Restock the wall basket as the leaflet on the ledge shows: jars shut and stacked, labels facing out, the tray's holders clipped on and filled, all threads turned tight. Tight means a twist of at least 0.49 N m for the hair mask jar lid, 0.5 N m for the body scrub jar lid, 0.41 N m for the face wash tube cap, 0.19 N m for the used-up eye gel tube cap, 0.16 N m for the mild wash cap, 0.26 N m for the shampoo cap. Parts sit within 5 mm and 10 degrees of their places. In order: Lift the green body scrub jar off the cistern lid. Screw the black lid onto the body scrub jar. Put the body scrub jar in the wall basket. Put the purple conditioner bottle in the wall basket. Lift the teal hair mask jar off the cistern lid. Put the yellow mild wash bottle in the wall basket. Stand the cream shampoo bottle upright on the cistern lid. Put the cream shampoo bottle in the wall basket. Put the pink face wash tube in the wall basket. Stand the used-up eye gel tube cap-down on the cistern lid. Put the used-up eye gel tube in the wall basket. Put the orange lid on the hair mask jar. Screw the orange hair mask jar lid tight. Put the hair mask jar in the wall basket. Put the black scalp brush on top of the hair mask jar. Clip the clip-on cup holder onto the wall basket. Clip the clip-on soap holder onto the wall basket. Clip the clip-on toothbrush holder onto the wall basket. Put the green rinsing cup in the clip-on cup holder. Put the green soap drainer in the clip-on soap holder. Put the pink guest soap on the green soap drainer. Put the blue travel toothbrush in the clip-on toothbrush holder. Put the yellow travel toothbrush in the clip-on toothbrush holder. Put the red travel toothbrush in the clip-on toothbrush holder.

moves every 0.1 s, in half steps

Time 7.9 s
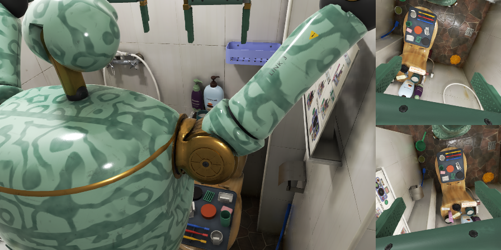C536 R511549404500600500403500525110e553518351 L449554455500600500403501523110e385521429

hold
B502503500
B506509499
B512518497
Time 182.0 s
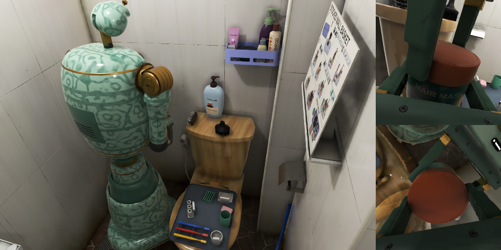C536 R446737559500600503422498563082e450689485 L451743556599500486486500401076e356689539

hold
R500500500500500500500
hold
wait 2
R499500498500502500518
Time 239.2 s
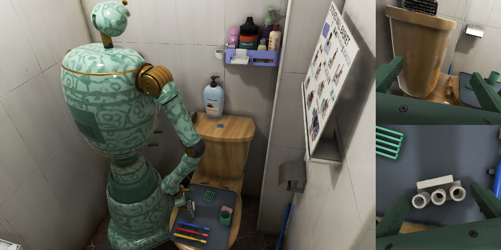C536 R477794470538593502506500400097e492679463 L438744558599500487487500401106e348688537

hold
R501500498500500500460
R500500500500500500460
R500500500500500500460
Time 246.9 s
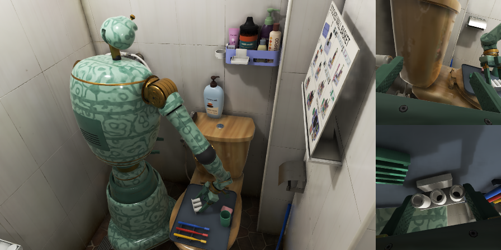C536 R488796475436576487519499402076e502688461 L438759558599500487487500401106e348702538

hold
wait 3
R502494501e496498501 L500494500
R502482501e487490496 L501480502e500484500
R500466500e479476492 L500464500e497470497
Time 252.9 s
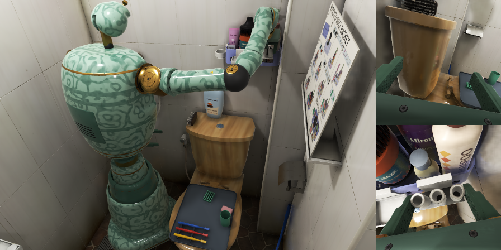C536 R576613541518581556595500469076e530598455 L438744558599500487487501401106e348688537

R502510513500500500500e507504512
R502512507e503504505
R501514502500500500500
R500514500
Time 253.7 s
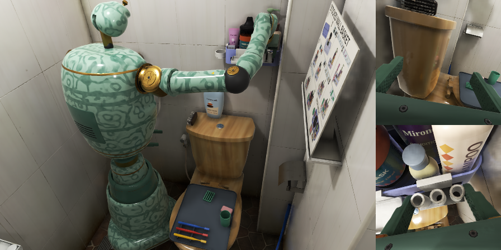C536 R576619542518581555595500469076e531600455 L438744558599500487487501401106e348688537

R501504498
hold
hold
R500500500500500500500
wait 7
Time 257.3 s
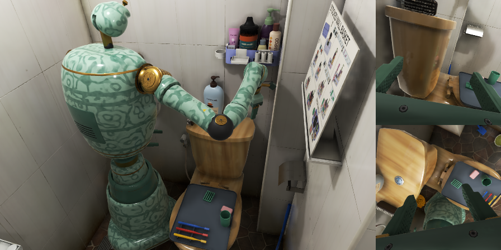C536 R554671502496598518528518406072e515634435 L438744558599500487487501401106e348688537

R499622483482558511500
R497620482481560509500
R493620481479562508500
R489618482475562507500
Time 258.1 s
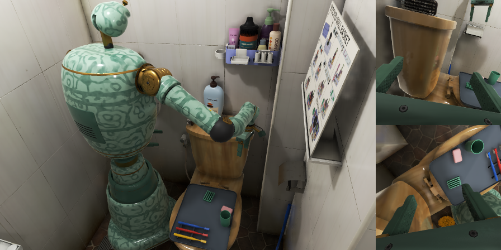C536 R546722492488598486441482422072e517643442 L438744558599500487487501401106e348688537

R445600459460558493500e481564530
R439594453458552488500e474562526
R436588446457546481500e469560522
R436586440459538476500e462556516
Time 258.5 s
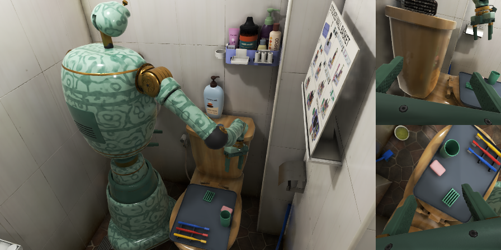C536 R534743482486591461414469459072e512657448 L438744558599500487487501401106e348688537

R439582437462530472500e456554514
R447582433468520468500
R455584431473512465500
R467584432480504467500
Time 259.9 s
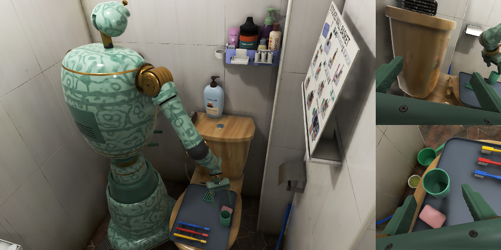C536 R520776457514577438403500477072e494675454 L438744558599500487487501401106e348688537

R503514490
R507526483498498499500
R509532476
R510532474
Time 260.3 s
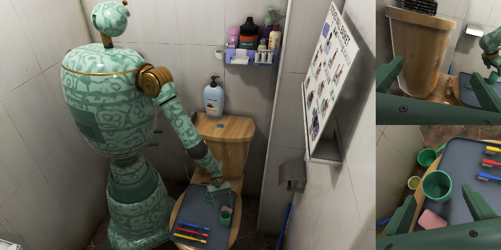C536 R521781454515576437403500477072e493677458 L438744558599500487487501401106e348688537

R507532475
R507528477
R506524481
R504516485
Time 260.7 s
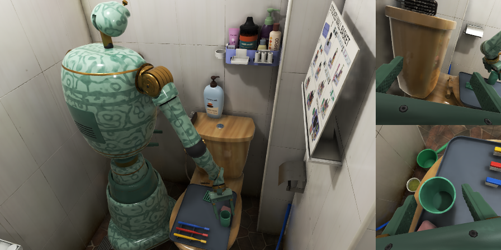C536 R522787449515576437403500477072e492680464 L438743558599500487487501401106e348688537

R500508494
hold
R500500500
R500500500500500500460
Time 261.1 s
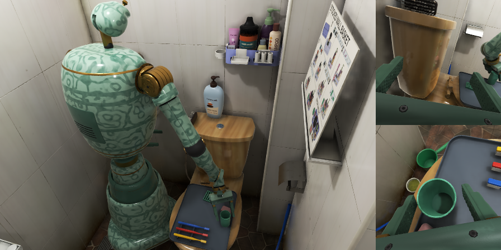C536 R522789448515576437403500477072e492680465 L438744558599500487487501401106e348688537

R500500500500500500460
R500498500500500500460
R500498500500500500490
R500500500500500500490
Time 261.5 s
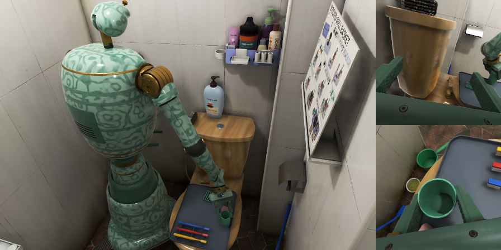C536 R523789448515576437403500476050e492680465 L438743558599500487487501401106e348688537

R500500500500500500490
hold
hold
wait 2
R500480500
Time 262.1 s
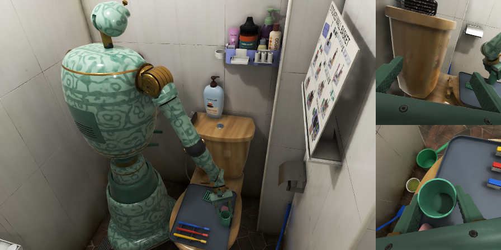C536 R523789448515576437403500476050e492680465 L438743558599500487487501401106e348688537

R499456504
R496426513502502501500
R494402529503504503500
R492388541
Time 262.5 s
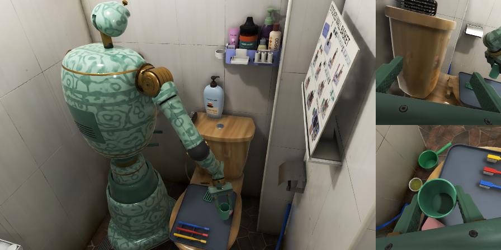C536 R522774452514578439403500478050e496671449 L438743558599500487487501401106e348688537

R492386548501504504500
R493388554501504504500e536450469
R494390559501504502500e538456484
R494396565501504502500
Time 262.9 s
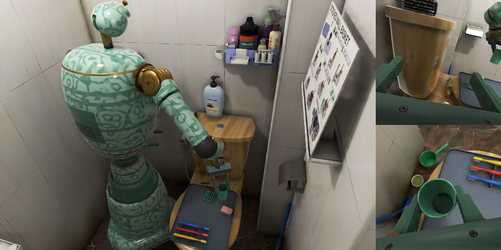C536 R520753461512579440402499479050e503660441 L438744558599500487487501401106e348688537

R495400574501504504500
R499408583501504504500
R501414590501504502500
R505422599502502501500
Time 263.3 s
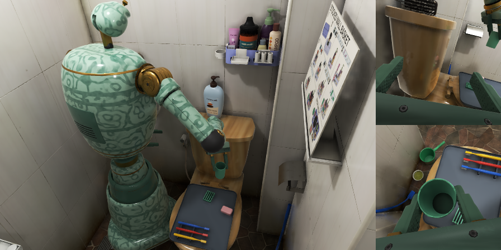C536 R520733478509581441402497482050e510657446 L438744558599500487487501401106e348688537

R505430606502498501500e562484580
R508436610504492501500e573466594
R510434609504488499500e567456599
R509428605504484495500e559450598
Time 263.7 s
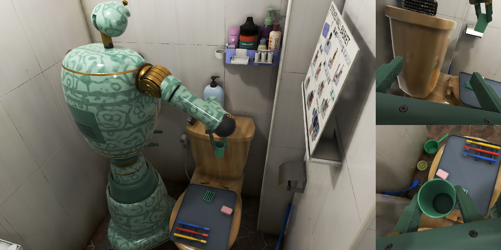C536 R521718500511582443403498477050e524652465 L438744558599500487487501401106e348688537

R507420600504478493500e553438597
R504408588506472493500e546424586
R501398577506468493500e538414578
R498392566504466495500e532400570
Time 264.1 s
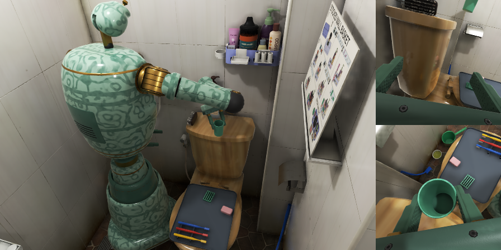C536 R522697522528583452410505457050e534636483 L438743558599500487487501401106e348688537

R496388557502464494500e522392567
R495384553502464492500e513386558
R492382548504464493500e504378545
R491380545504462495500e494374536
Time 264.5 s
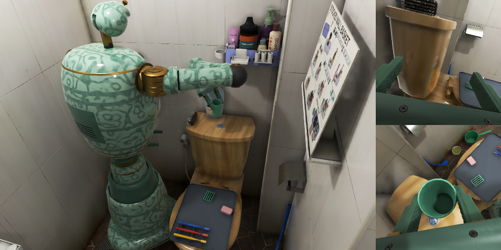C536 R522673534544582463425511435050e537612495 L438743558599500487487501401106e348688537

R492378543502460494500e485374525 Le498502501
R492378541500460494500e475376514
R492378541500460494500e470388502
R492378541500460494500e469406493
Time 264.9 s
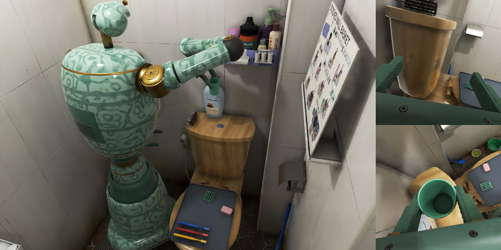C536 R520647542556580479448514416050e532586498 L438744558599500487487501401106e347688537

R494378544499458496500e467416486
R497380547497454495500e466426482
R498382551496452493500
R503388561492450491500e478464498
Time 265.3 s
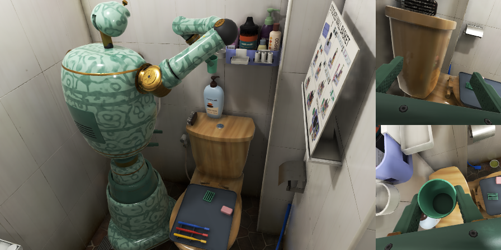C536 R519622552563578497479513403050e525571495 L438744558599500487487501401106e347688537

R511396572490448493500e487482511
R520422581486450492500e495498526
R530454584486454492500e503518540
R528482568487466494500e509528540
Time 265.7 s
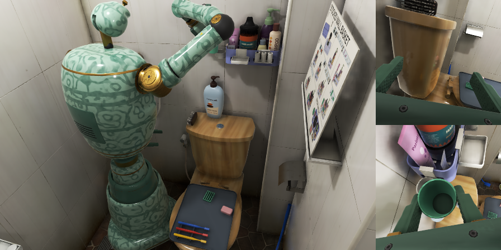C536 R522606567565575510511504401050e523570500 L438743558599500487487501401106e347688537

R521500543492482498500
R509504519497492497500
hold
R500500500
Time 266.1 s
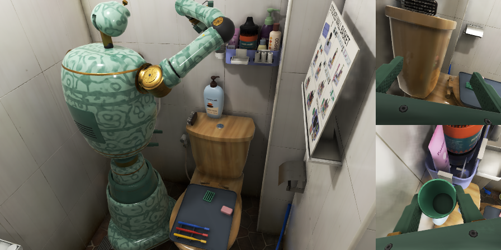C536 R525605575565575514524498403050e524573504 L438744558599500487487501401106e347688537

hold
R504502499
R516504503
R527508506
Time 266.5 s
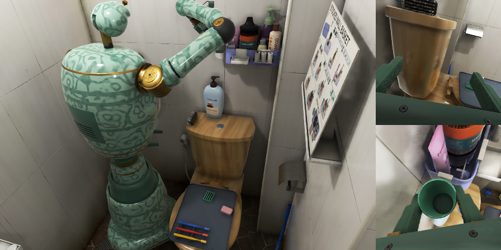C536 R527605575565575514524498403050e525574504 L438743558599500487487501401106e347688537

R529522506
R524536505501498498500
R512536501
R504530499
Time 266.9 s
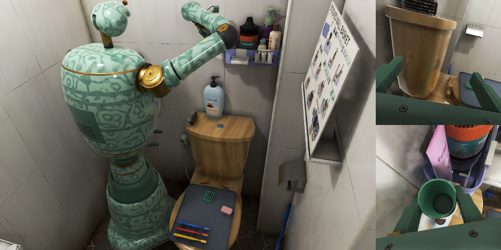C536 R532612576565574515524498403050e528580504 L438744558599500487487501401106e347688537

R500524500
R498518499
R498510499
hold
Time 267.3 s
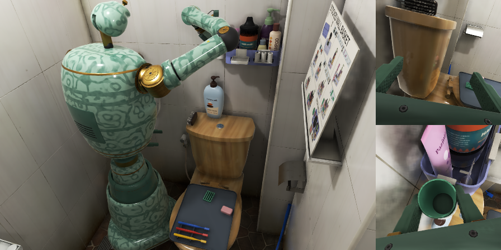C536 R532615576566574515524498403050e529582504 L438743558599500487487501401106e347688537

R500504500
hold
R500500500500500500500
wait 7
R500500500500500500510
R500500500500500500509
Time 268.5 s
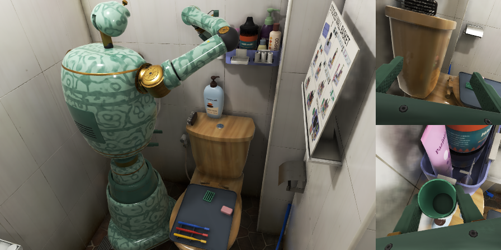C536 R532615576566574515524498403050e529582504 L438743558599500487487501401106e347688537

hold
R492492498
R481480494499500502500
R463464491499502504500
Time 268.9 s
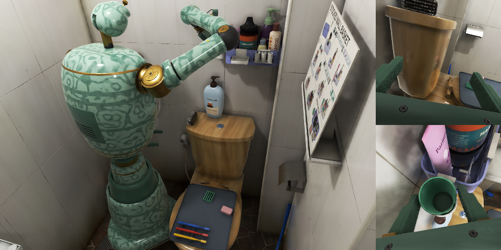C536 R531614576565574515524498403059e528580504 L438744558599500487487501401106e347688537

R448452487500502506500
R445488476499508512500
R451550461496516522528
R466596453493522523500
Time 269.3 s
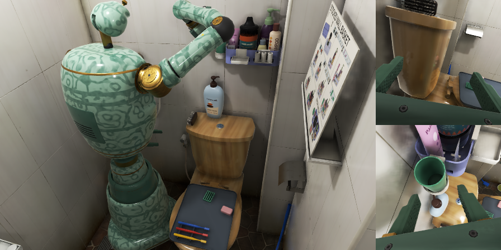C536 R519613571559580510518499402064e525573503 L437743558599500487487501401106e347688537

R479614450492522521500
R485616452491520516500
R487614451490518514500
R490612449490516512500
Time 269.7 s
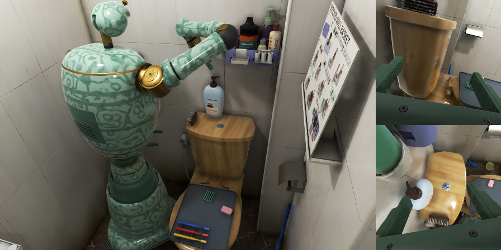C536 R516637560550587497504494400087e529580502 L438743558599500487487501401106e347688537

R492612448490516512500e527564493
R492612448490514512500
R491610445490514512500
R489608445492514512500
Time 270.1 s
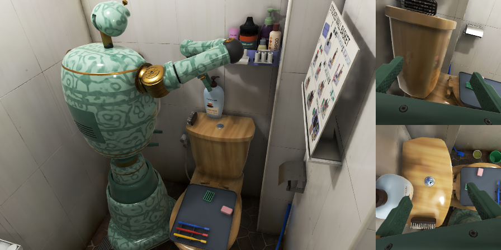C536 R514661549541590486494487401087e534594500 L438744558599500487487501401106e348688538

R489608443492512512500
R489606443492512512500
R490606441494512513500
R487604442497512512500
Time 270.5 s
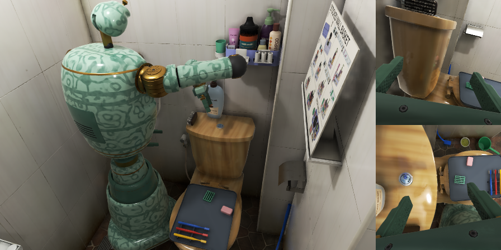C536 R512685537531592477486481403087e537609495 L438744558599500487487501401106e348688538

R486604440497512510500
R484606439499512510500
R482604441501512511500
R481602443504512509500
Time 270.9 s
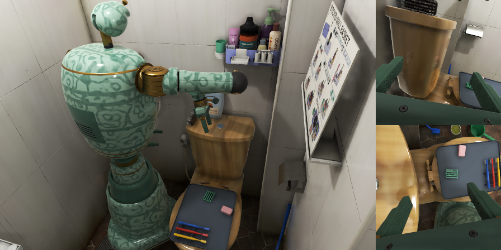C536 R508707524522594473478478405087e537622488 L438744558599500487487501401106e348688538

R481604444507510506500
R482606447507510504500
R481606449509512505500
R483608451512512503500
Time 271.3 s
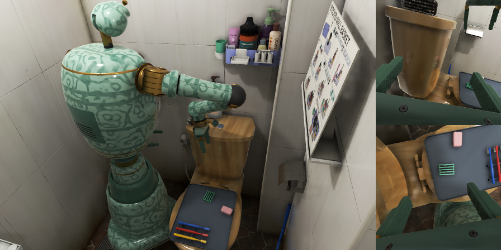C536 R504731512516596476471481406087e534634482 L438744558599500487487501401106e348688538

R486608454513512499500
R487610459513510498500
R488610461513510498500
R490610462511510497500e470560504
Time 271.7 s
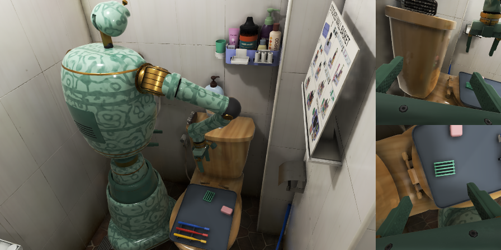C536 R501755503515597482463489408087e529647480 L438744558599500487487501401106e348688538

R493612465512510495500e464564508
R497606468512508495500
R498598470510508495500
R500576477507506496500
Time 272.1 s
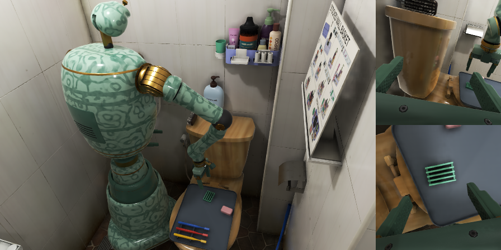C536 R500778495517598488457497410087e520661481 L438743558599500487487501401106e347688537

R500550485505502497500
R500526494504502499500
hold
hold
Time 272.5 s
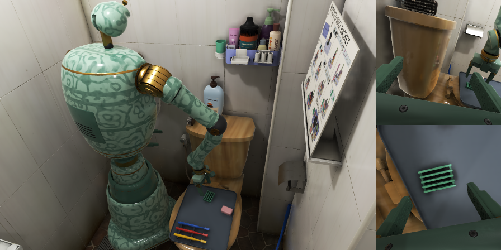C536 R500785493518598491455500411087e516665481 L438744558599500487487501401106e347688537

hold
hold
R506512500499498498500
R511526497
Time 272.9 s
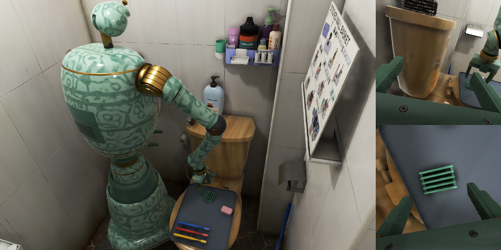C536 R501787493519598491456500410087e515666481 L438744558599500487487501401106e347688537

R512536495
R512540493
R510540495501500498500
R507536496
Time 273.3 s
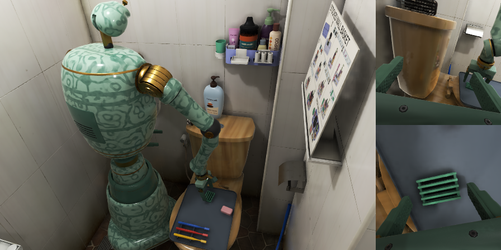C536 R503796492519598491456500410087e510672484 L438744558599500487487501401106e347688537

R505528497
R505522497
R503512497
hold
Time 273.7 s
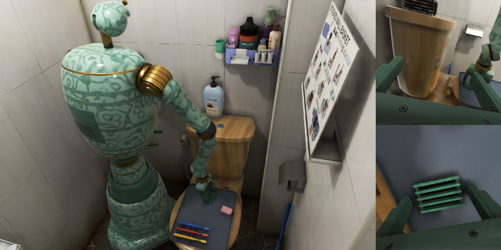C536 R504800492520598491456500410087e505675486 L438744558599500487487501401106e347688537

hold
R500500500500500500460
R500500500500500500460
R500498500500500500460
R500498500
hold
R500500500500500500460
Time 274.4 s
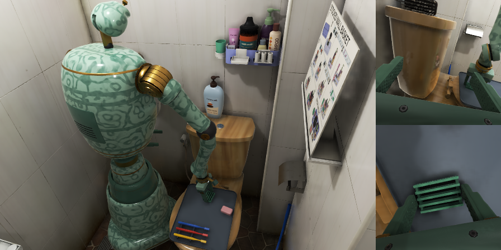C536 R504800492520598491456500410067e505675485 L438744558599500487487501401106e347688537

R500500500500500500490
R500500500500500500490
R500500500500500500490
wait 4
R500480500
R501456502500496500500e543466489
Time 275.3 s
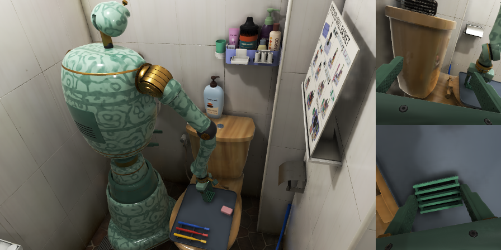C536 R504798492520598490456500410067e507674485 L438744558599500487487501401106e347688537

R505424510500486500500e565442485
R512400516499476502500
R518386524499468504500
R523386529499464504500
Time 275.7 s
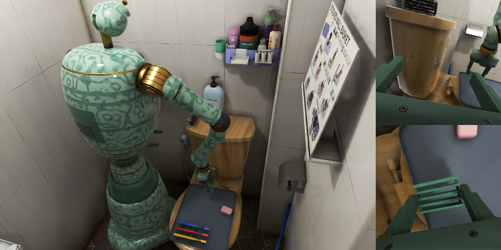C536 R507778495520598494471500404067e521659480 L438744558599500487487501401106e348688538

R525386534499464502500e551416461
R528386539499464502500
R531386542501464502500
R533388545501464502500e522424454
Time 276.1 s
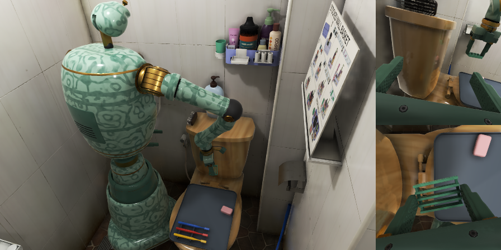C536 R513754503519598499497500400067e531641472 L438743558599500487487501401106e347688537

R535390545499466502500
R537390544499468502500
R537388546499468502500
R535388543499468502500
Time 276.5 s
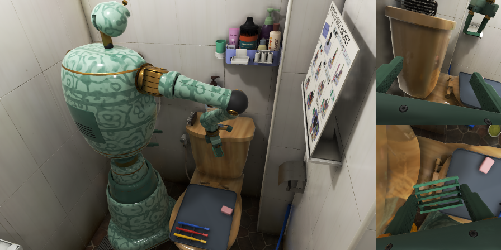C536 R519733511517598503518500402067e533626462 L438744558599500487487501401106e347688537

R536388542500470500500
R535386539502472501500
R534384535501472502500
R533382530501472502500
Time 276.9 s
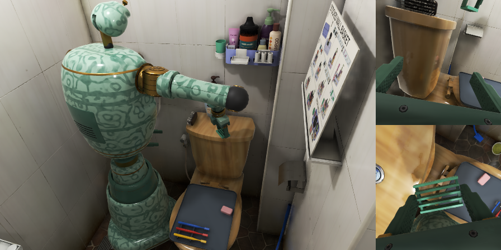C536 R528706521515599508542501409067e531617453 L438743558599500487487501401106e347688537

R530380525502474501500
R527378520502474501500
R525378515502474501500
R522378510502476499500
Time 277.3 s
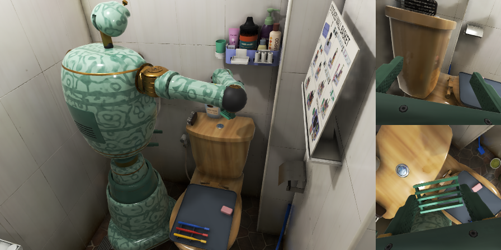C536 R534681525513598512558502419067e528613447 L438743558599500487487501401106e347688537

R519378506501476498500
R518376503501476498500
R516374503502474499500
R516374503503474497500
